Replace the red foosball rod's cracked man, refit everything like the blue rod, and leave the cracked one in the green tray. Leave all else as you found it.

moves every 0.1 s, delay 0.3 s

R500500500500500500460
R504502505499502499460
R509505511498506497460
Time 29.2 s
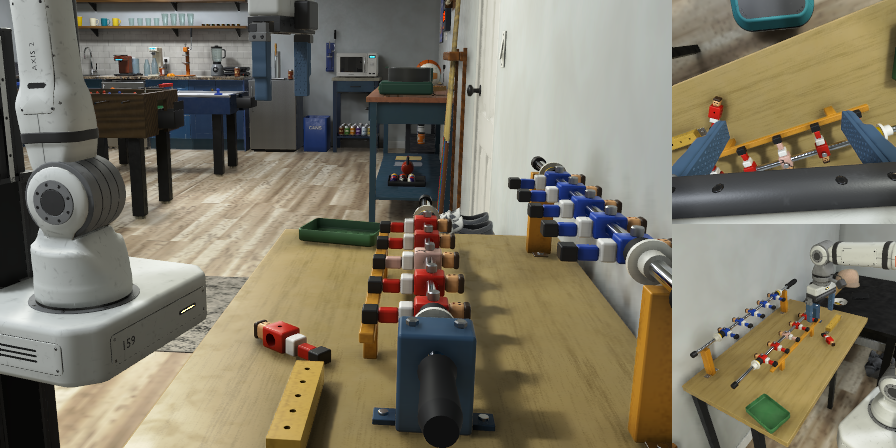C513 R483515498499600499538501593110e393451523

R517509520496510495460
R523512528495514494460
R528515533494516493460
R529516534494517492500
R529515534494517491500
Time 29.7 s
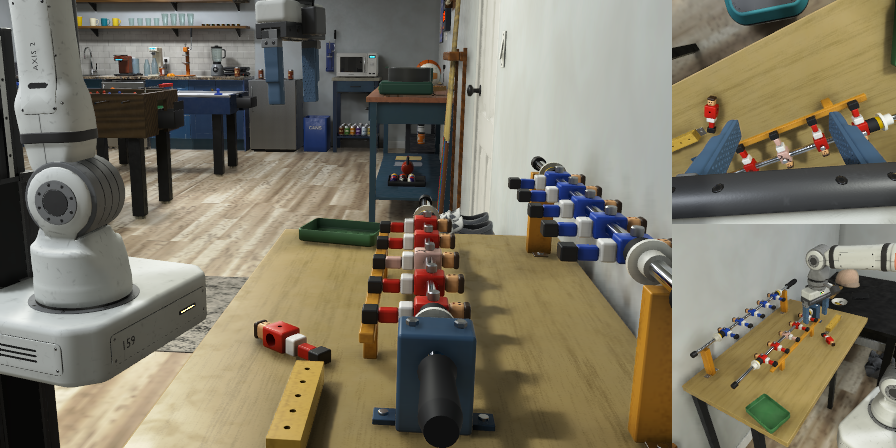C513 R490519507506600492552504586072e394451521

R529515534494517491500
R529516534494517492500
R528517533494517492500
R528517533494517492500
R527517533494517491500
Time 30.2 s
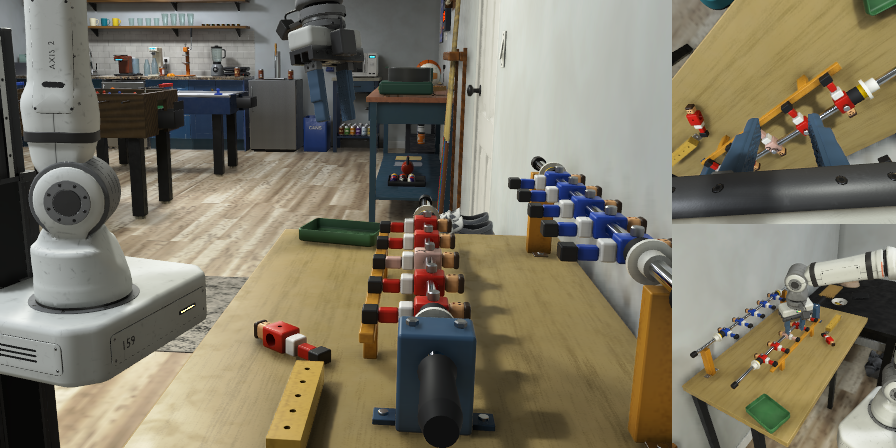C513 R505527524515596477575504567046e405451520

R527517533493517493500
R526518533491517495500
R527519534490518497500
R527520534490517498500
R526520533490517498500
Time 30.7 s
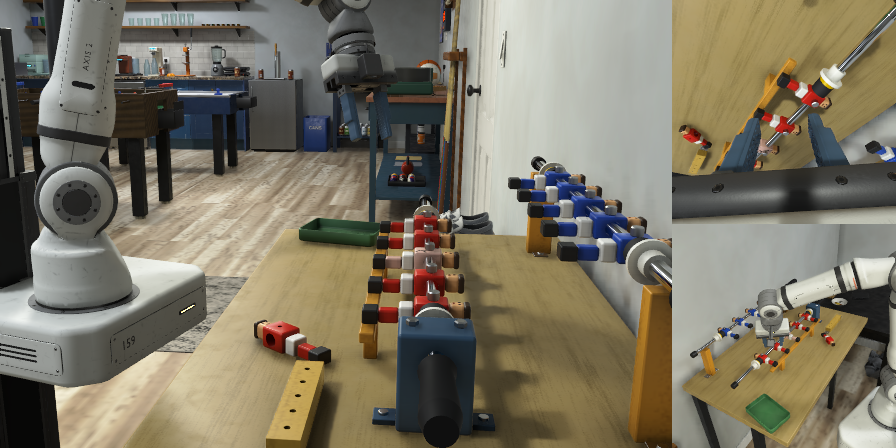C513 R519535540517590459591502542046e425454529

R525521533490517498500
R525521534490517497500
R525521534490517498500
R524521533490516498500
R524521532490516498500
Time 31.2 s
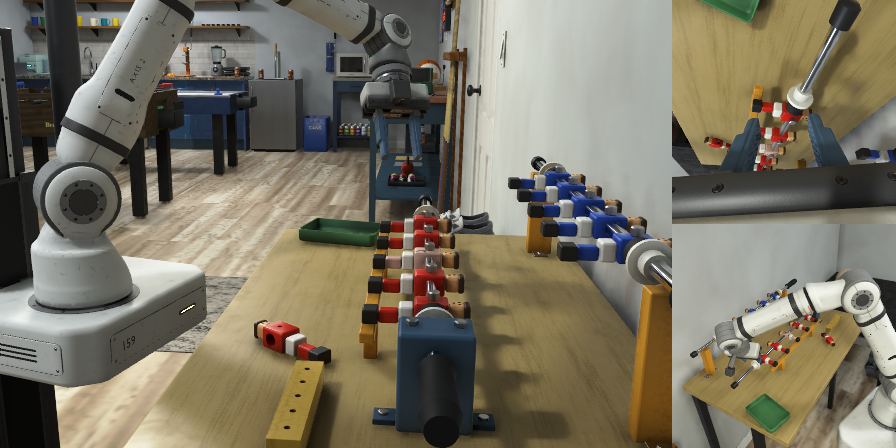C513 R532544555506582443599503515046e451467546

R520518528491514498500
R515513521494511498500
R508507512497506499500
R503502505
R501500501499500500500
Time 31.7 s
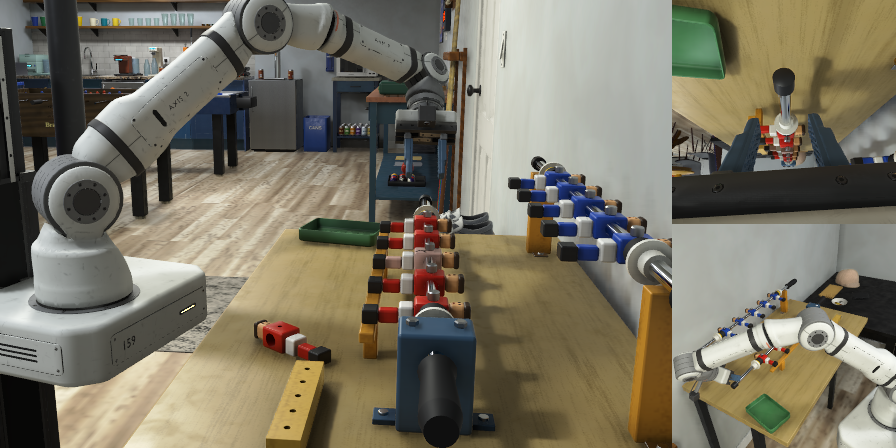C513 R543554570491571430599500488046e470491562

R500500500
hold
R500501499
R499507498
R498514497
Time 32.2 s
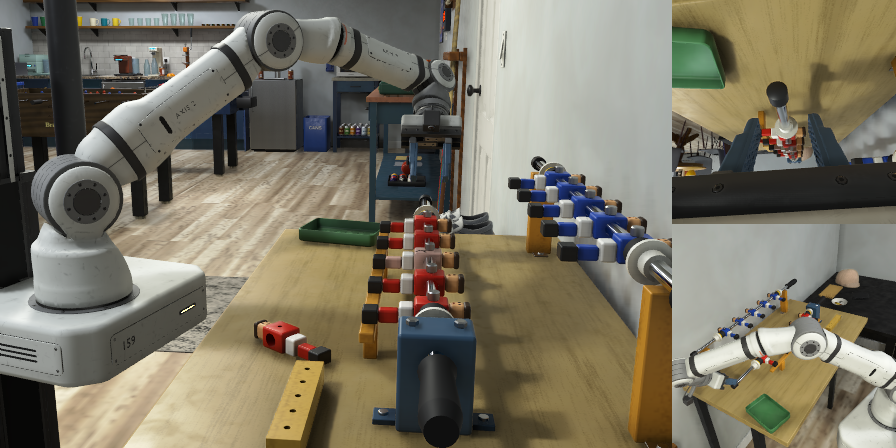C513 R544555571491570430599500487046e472494564

R497520496
R497522495
R497520495
R497516497
R498509498
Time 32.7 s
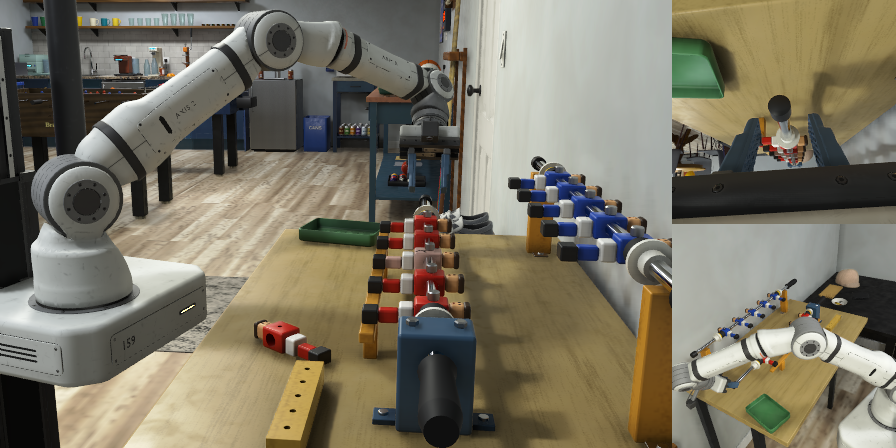C513 R542563569491570430599500487046e472494564

hold
hold
hold
R500499501500500500460
R500500501500500500460
R500500500500500500460
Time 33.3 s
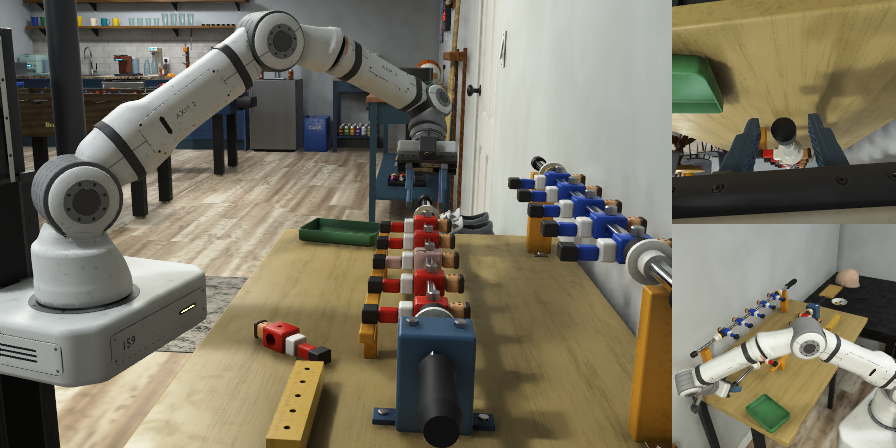C513 R542566569491571430599500487046e473494564

R500500500500500500460
hold
hold
hold
R500499503
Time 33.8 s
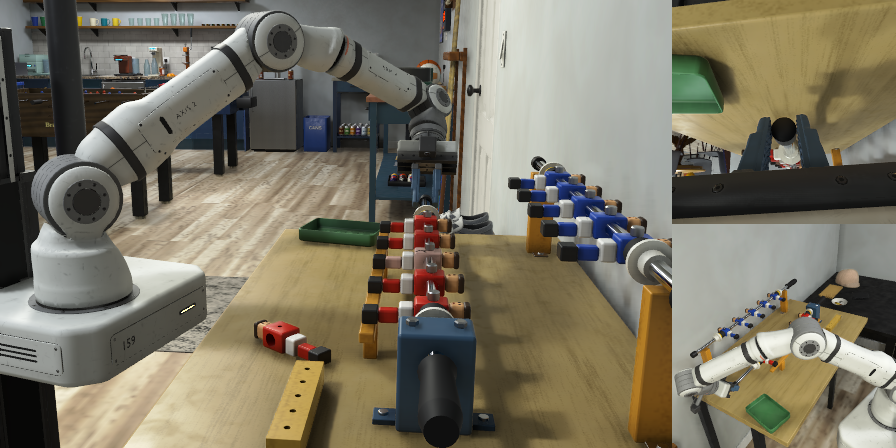C513 R542566569491571430599500487023e473494564

R501499508
R501499513
R502499518
R501500514
R501500508
R498500511504500499500
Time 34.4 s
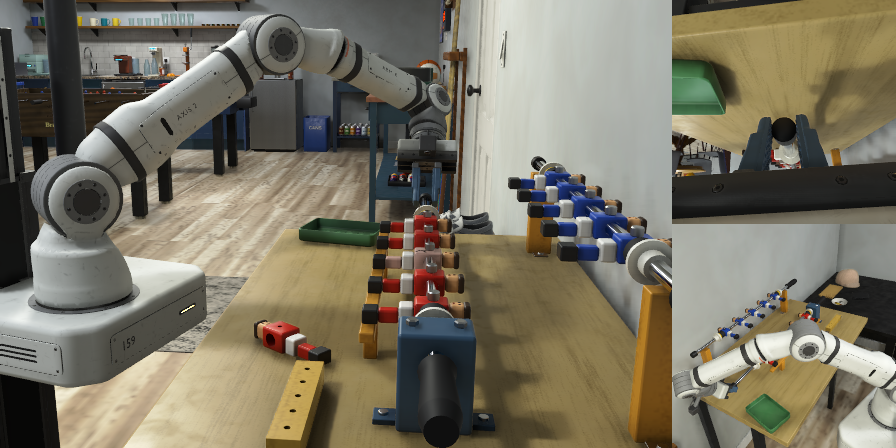C513 R543566573491570430599500487023e473496566

R494500516510500499500
R485498515515500498500
R476497509518500498500
R471497500519500498500
R470498494519500498500
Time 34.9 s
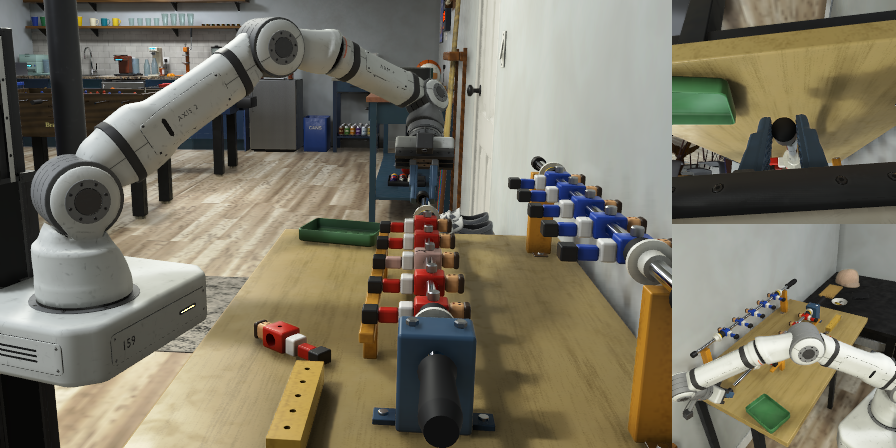C513 R540566579492578438599500487023e471494566

R471501489520500498500
R471503485520500498500
R471503481520500498500
R472504481520500498500
R472503482520500498500
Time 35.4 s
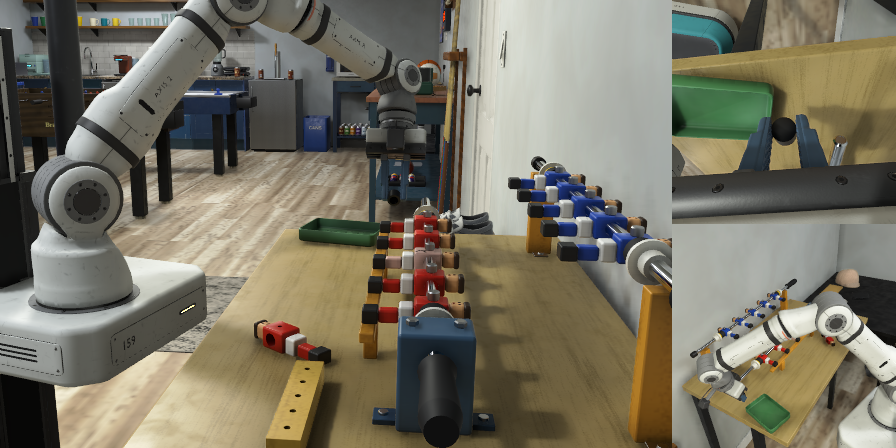C513 R524567575497595470599500488023e455472552

R472503481520500498500
R472502481520500498500
R472502481520500498500
R473501482519500498500
R473501482519500498500
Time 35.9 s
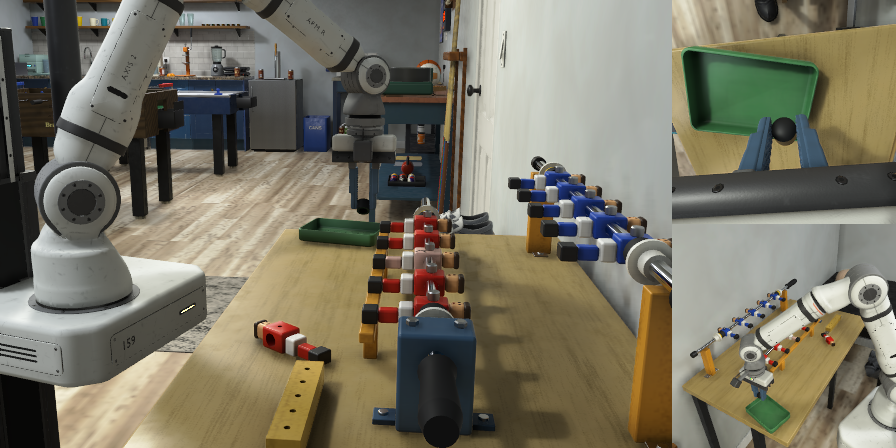C513 R511568567501600502599500488023e438459535

R472501482520500498500
R472501481520500498500
R473502482520499498500
R475504483520499498500
R480509487520499498500
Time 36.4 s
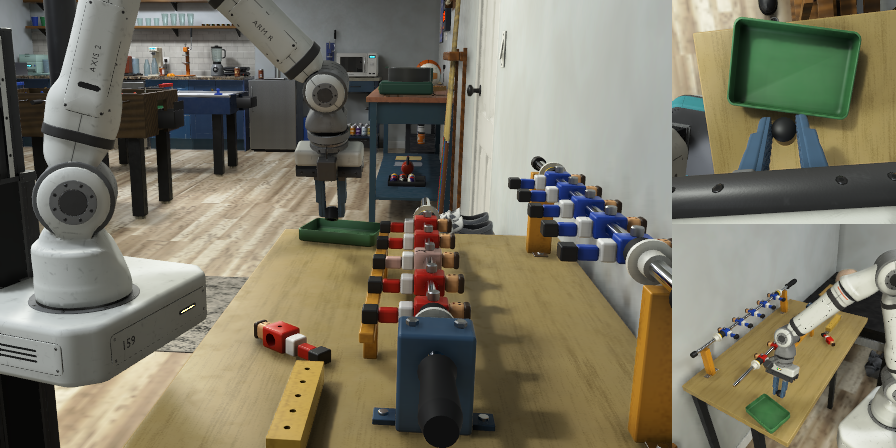C513 R496569558505594535599500487023e424453524

R486514491519500498500
R493518496517500498500
R497520499514500498500
R500515501510500498500
R500508501
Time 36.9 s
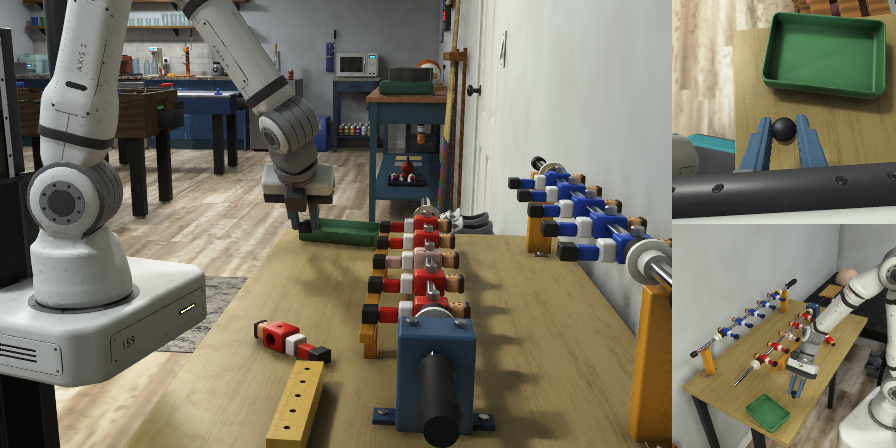C513 R486575552508575566599500487023e427454519

R500501500
hold
hold
R500501500
R500503500
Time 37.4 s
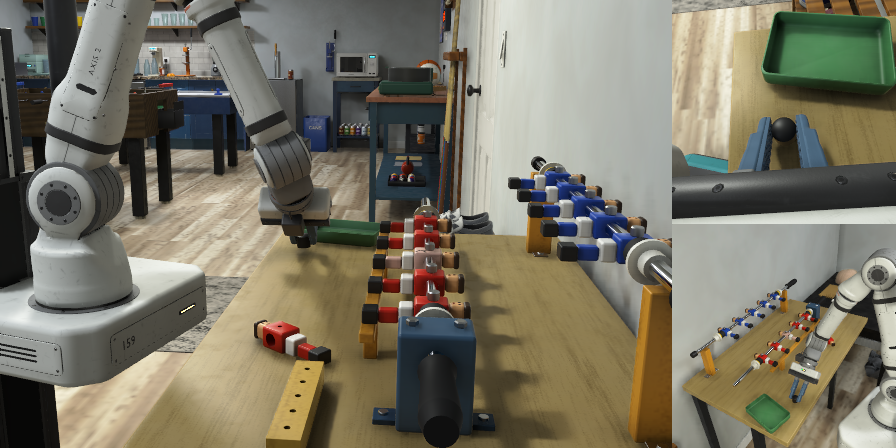C513 R486578553509571570599500487023e435456517

R500505500
R500505500
R500505500
R500505500
R500506500
R500500500
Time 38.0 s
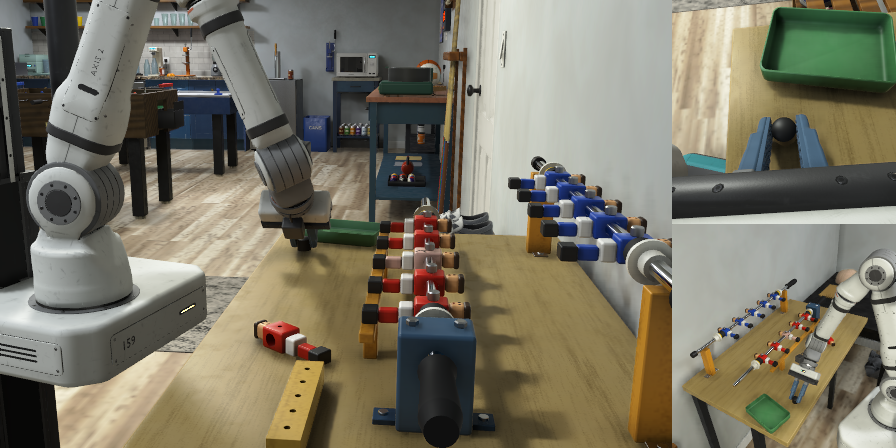C513 R486580553509571570599500487023e437457516

hold
hold
hold
hold
hold
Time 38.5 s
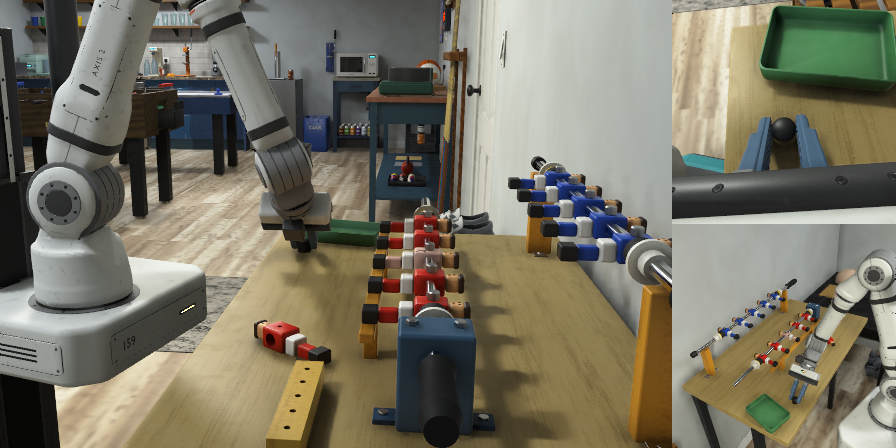C513 R486580553509571570599500487022e437457516

R500499500500500500519
R500498500
R500497500
R500496500499500500500
R500491499493500501500
R501484498487500502500
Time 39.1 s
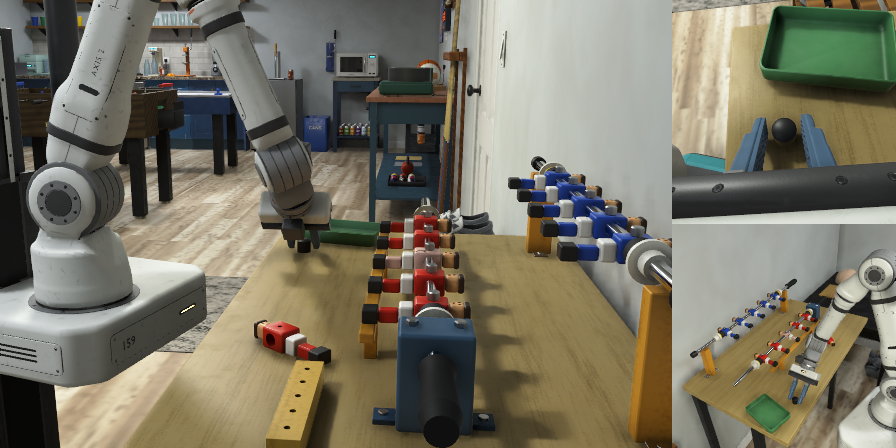C513 R486580553509571570599500487041e436457516

R504480498482500502500
R509480497480500502500
R514483496479500503500
R518485495479500503500
R523488494479500503500
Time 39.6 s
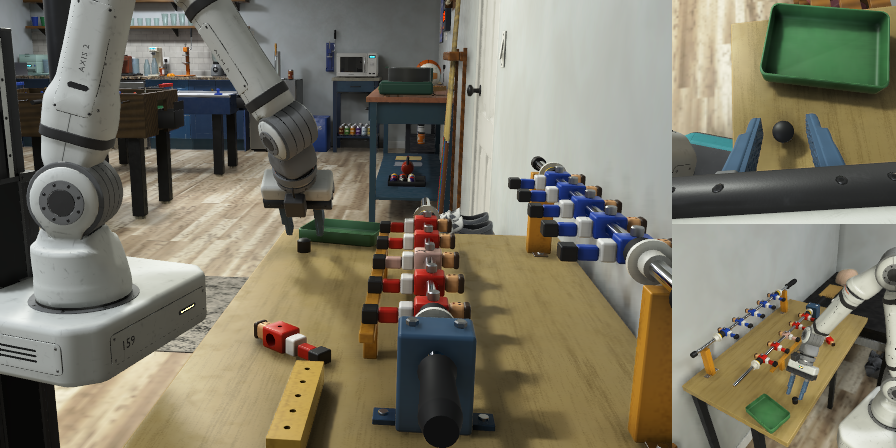C513 R488573552507585553599500487041e423453520

R526491494478500502500
R528492494478501502500
R529492494478501502500
R529491494479500502500
R529491494479500503500
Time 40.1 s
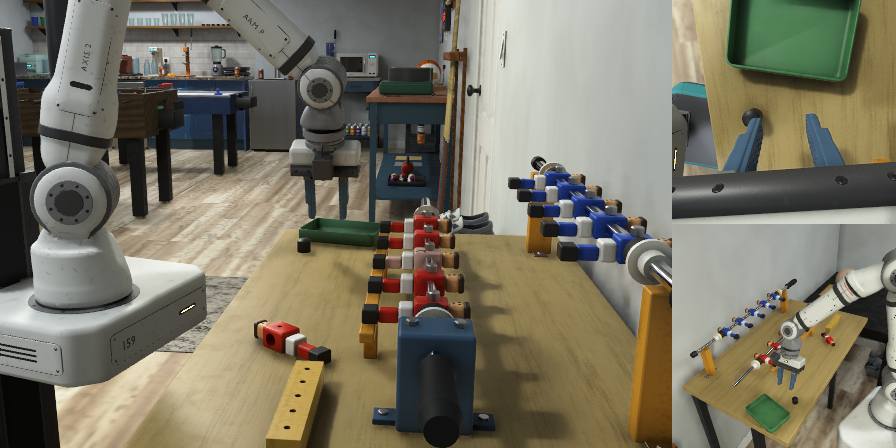C513 R500567549503598518599500488041e425453524

R528491494479500503500
R529491494478500502500
R529490494478500502500
R529489494479500502500
R528489494479500502500
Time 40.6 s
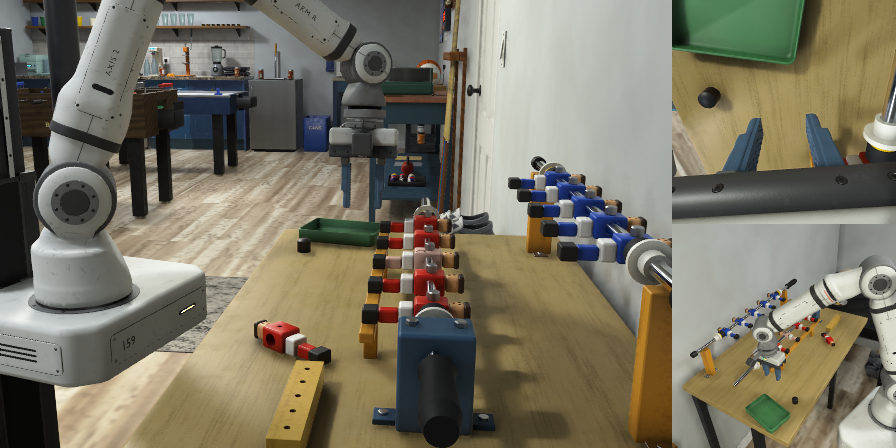C513 R515562545497598482599500488041e439458532

R528489495479500502500
R528488495479500502500
R529488495479500502500
R526489495480500502500
R522491497483500502500
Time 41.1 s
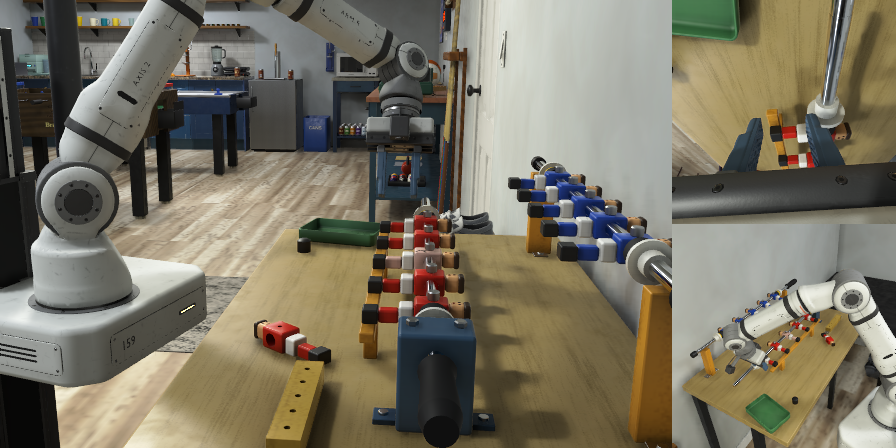C513 R529556542493585448599500487041e455468541

R513494498490500501500
hold
hold
R499500500
hold
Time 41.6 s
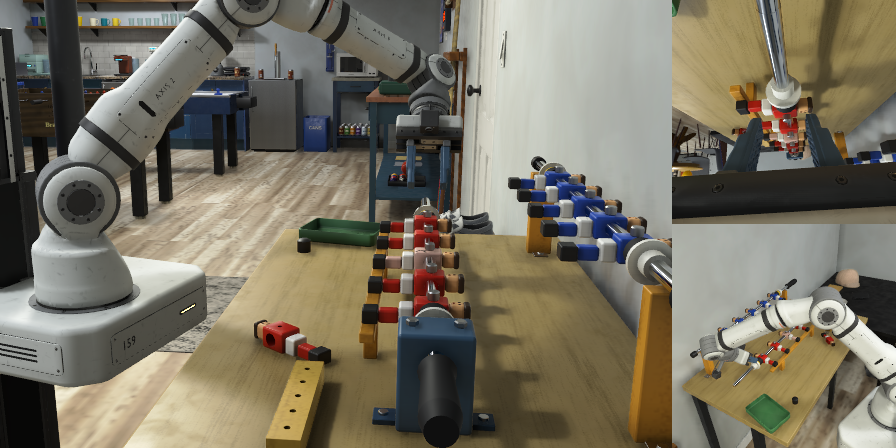C513 R539552541491571430599500487041e464477547

R500504499
R500513498
R500522497
R500526497
R500526497
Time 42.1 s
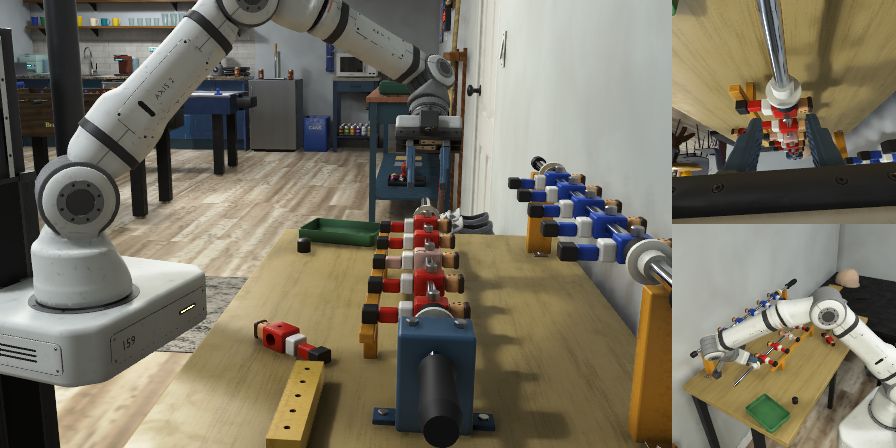C513 R538554540491571430599500487041e465477547

R500523497
R500517498
R500508499
hold
hold
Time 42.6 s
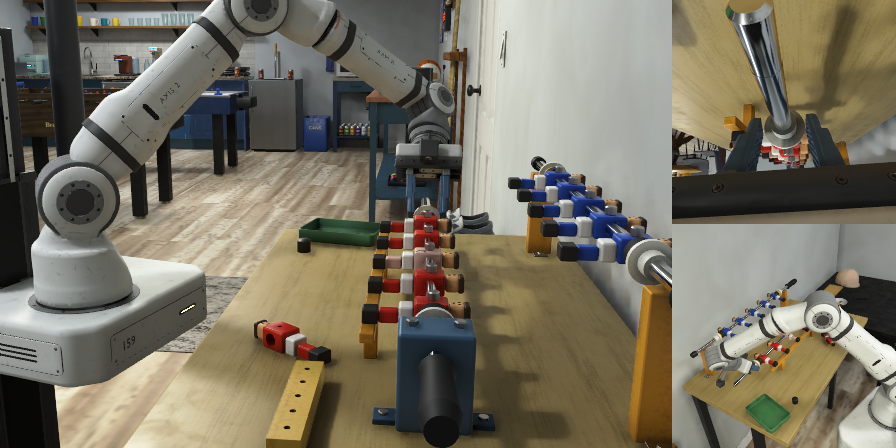C513 R538566539491571430599500487041e468480548

R500500500500500500460
hold
hold
hold
hold
R500499500
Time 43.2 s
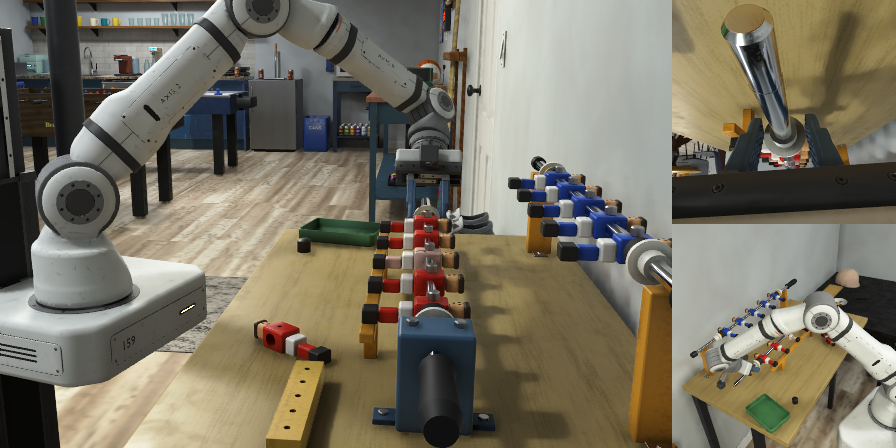C513 R538566539491571430599500487031e468481548

R500499502
R501499510
R502499522
R504499538
R505499550
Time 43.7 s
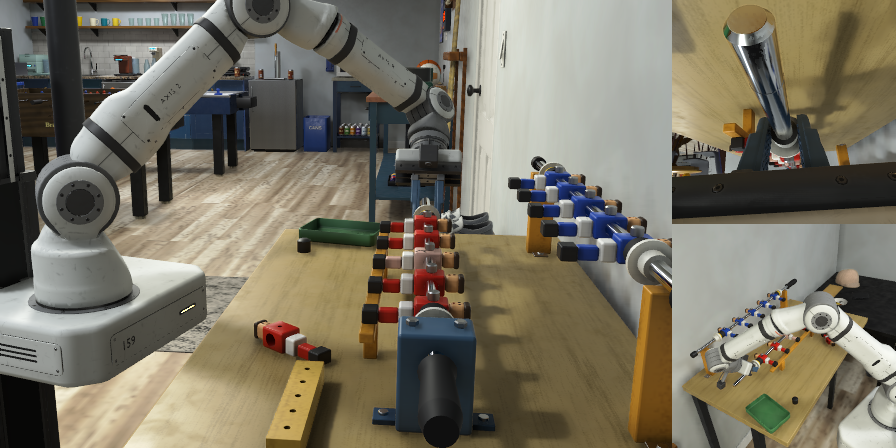C513 R538566540491571430599500487024e468481549

R506500557
R506500559
R506500555
R504500549501500500500
R499500538507499499500
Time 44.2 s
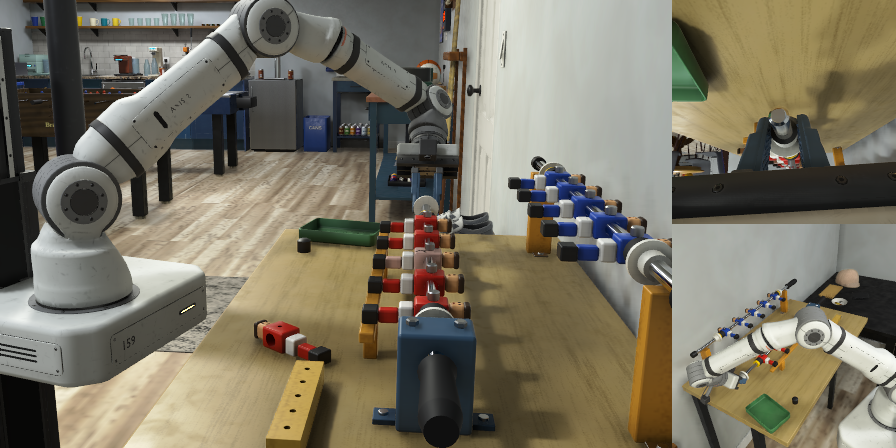C513 R541566564491571430599500487024e472491561

R492499527514499499500
R483497514519500498500
R476497504520500498500
R474498496520500498500
R475499491520501498500
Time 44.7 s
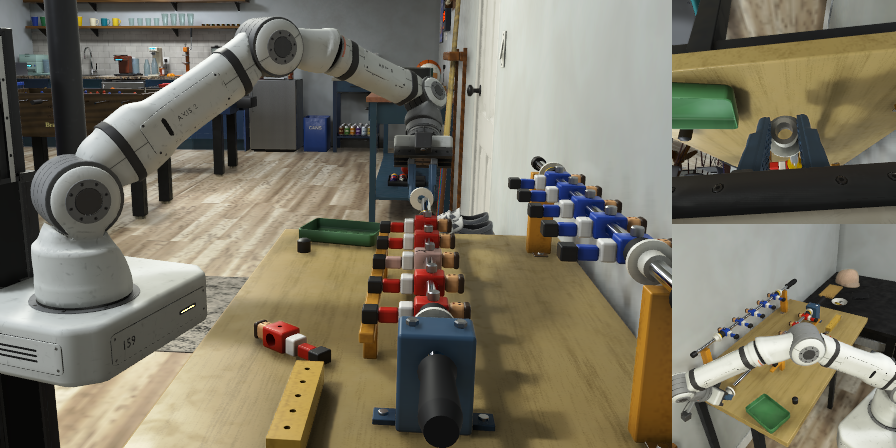C513 R539566582493583444599500488024e470492566

R477501486520501498500
R479502482520500498500
R479502480520500498500
R480502479520500498500
R480501479520500498500
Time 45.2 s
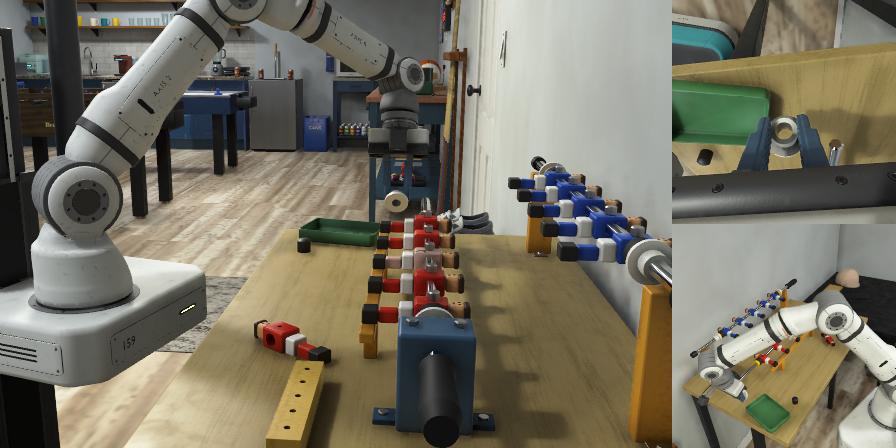C513 R526567576497597476599500488024e456472551

R480501479520500498500
R480501479520500498500
R481501479520500498500
R481500478520500498500
R480499478520500498500
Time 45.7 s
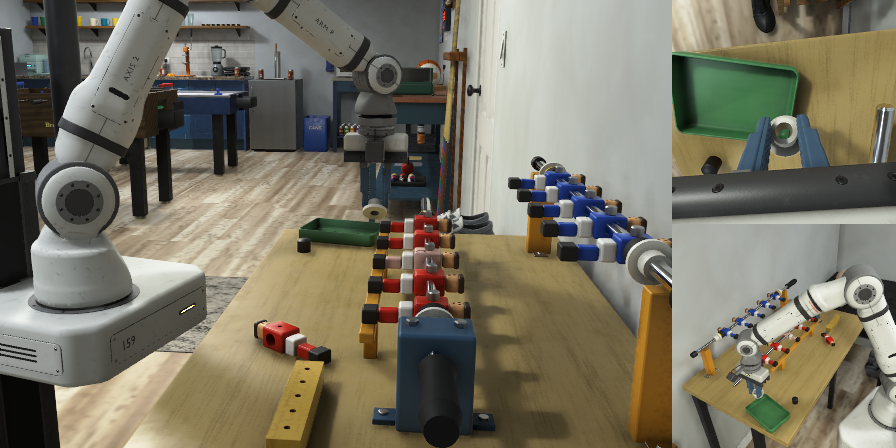C513 R517568567501600507599500487024e442460535

R480499479520500498500
R480500480520499498500
R482502481520499498500
R485505483520499498500
R489511488520500498500
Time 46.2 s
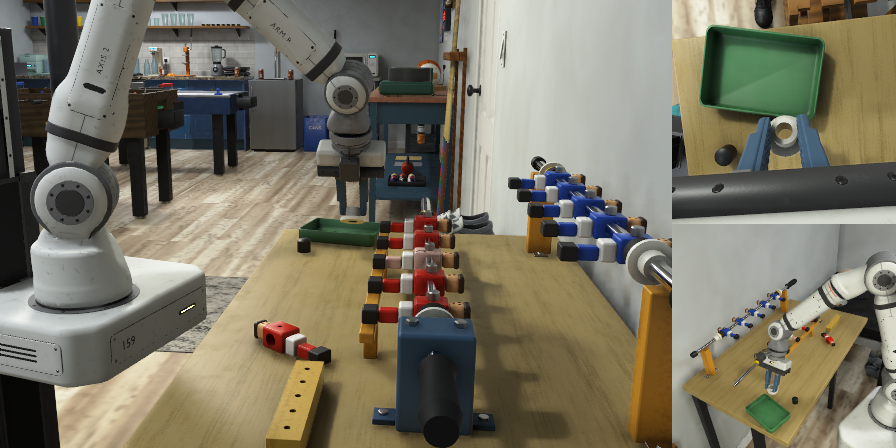C513 R506568556505591541599500487024e432455523

R493517493519500498500
R497521497514500498500
R500521500509500498500
R500517501
R500511501
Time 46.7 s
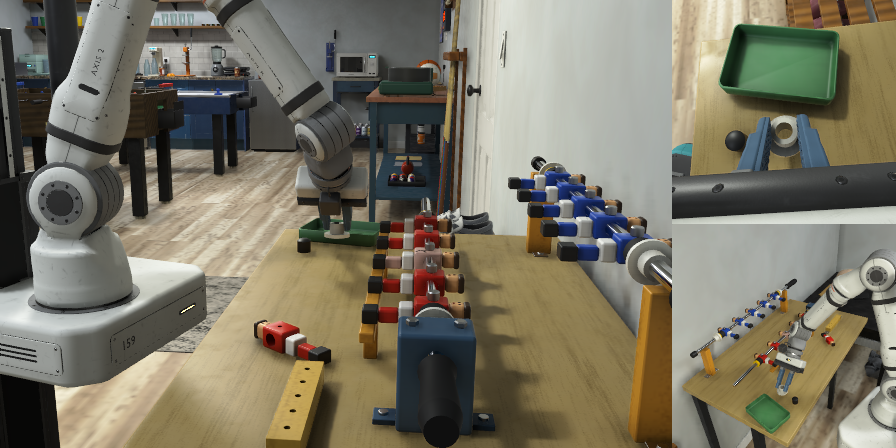C513 R501574551508573568599501487024e439458517

hold
R500501500
R500501500
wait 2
R500500500500500500521
hold
R500498500
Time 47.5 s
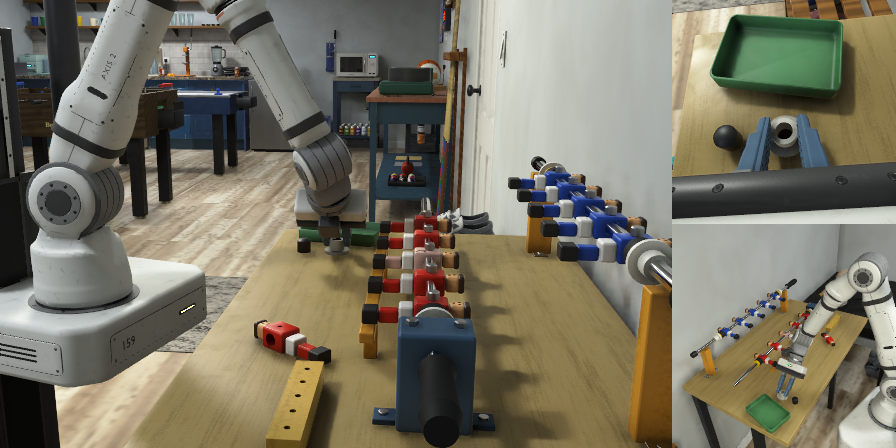C513 R500579551509571570599500487024e444460515

R500496500499500500500
R500490499493500501500
R501484498487499501500
R504480497482499502500
R507480496480500502500
R513481495479501502500
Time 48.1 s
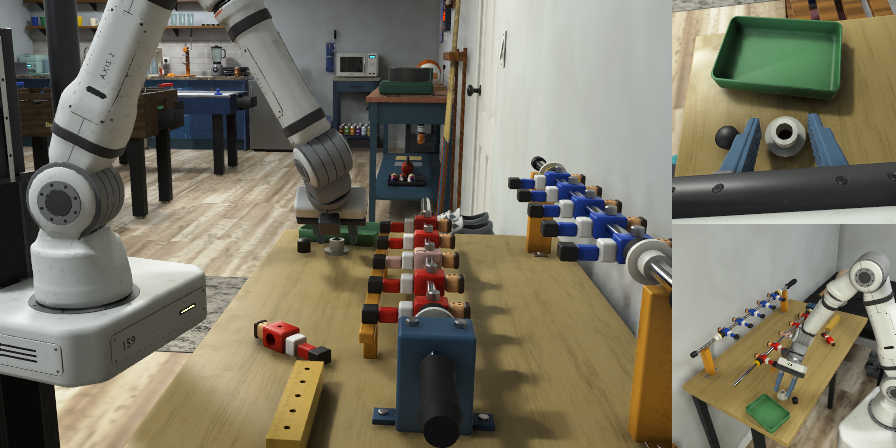C513 R501575550508576564599500488045e438457517

R516483495479500502500
R521486494479500503500
R524488493479501503500
R526488492479501502500
R526489492479500502500
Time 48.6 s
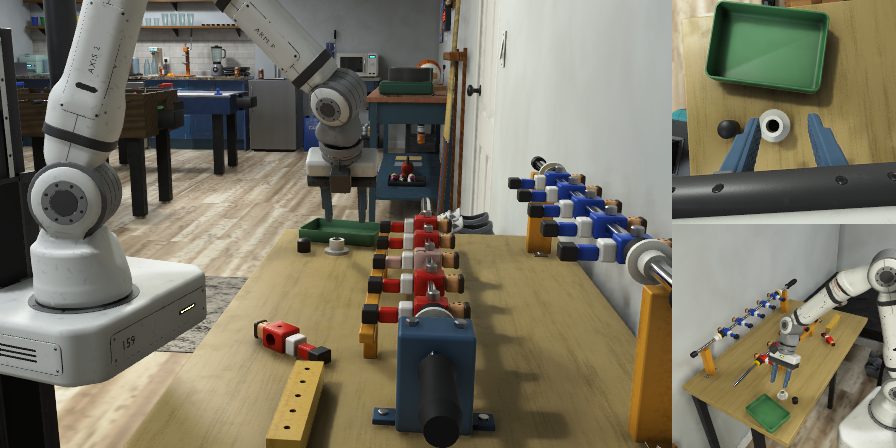C513 R506567548505593537599500488045e431455522

R527489493479500502500
R526489493479500502500
R526487493479500502500
R526487493479500502500
R526488493479500502500
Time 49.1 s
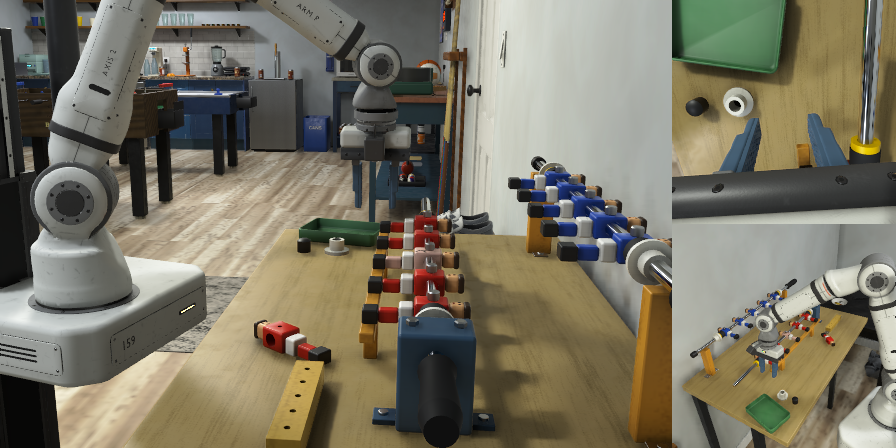C513 R520561544500600502599500488045e440459528

R525489493479500502500
R522493493479501502500
R518499492479501502500
R513507492479500503500
R508513491480500502500
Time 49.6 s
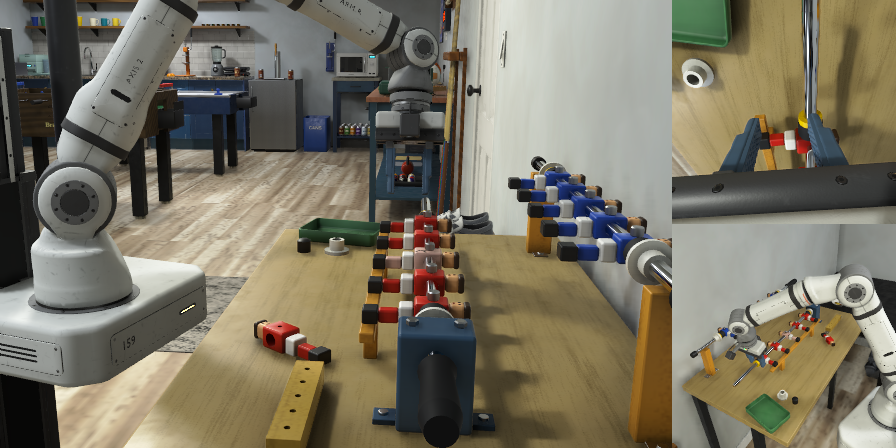C513 R533555540496594466599500488045e454466536

R504519491480500502500
R501522491481500502500
R500522494487500502500
R499519497
R499510498
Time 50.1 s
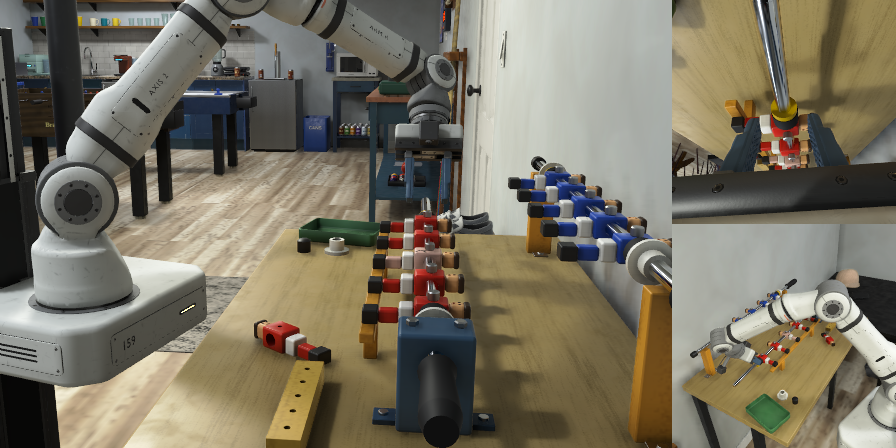C513 R538560536492576436599500487045e465477545

R499504499
hold
hold
hold
R500500501500500500460
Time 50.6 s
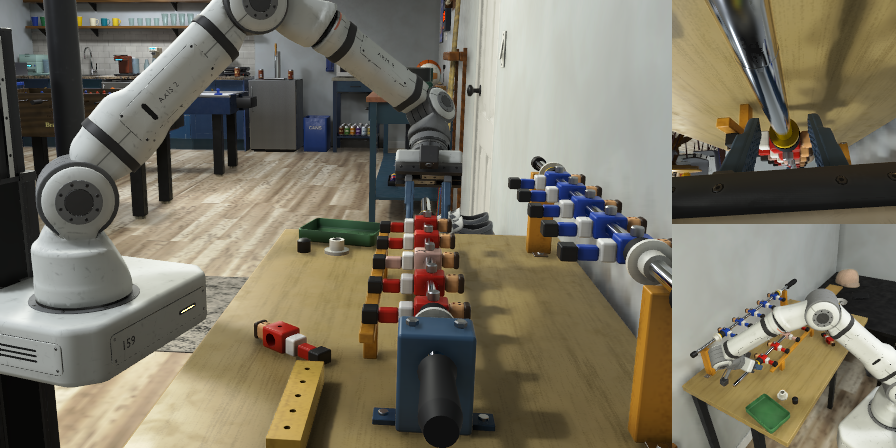C513 R538566535491571430599500487045e468479546

R500500500500500500460
R500500500500500500460
R500500500500500500462
hold
hold
R500499504
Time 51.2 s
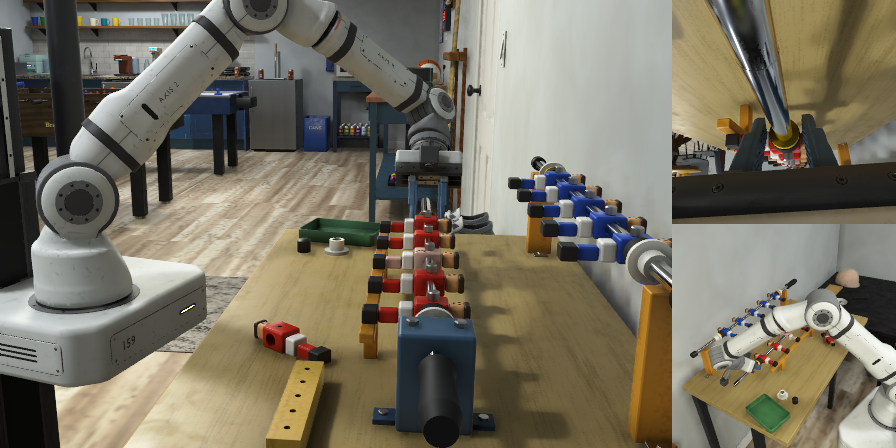C513 R538566535491571430599500487029e468479546

R501499511
R502500522
R503500533
R504500542
R505500547
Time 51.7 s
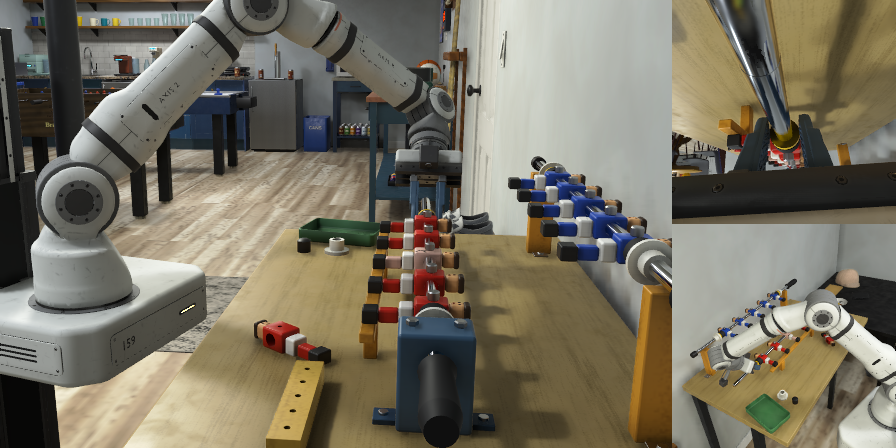C513 R538566538491571430599500487028e468481548

R505500549
R505499550
R505499547
R504499542
R501500535504499500500
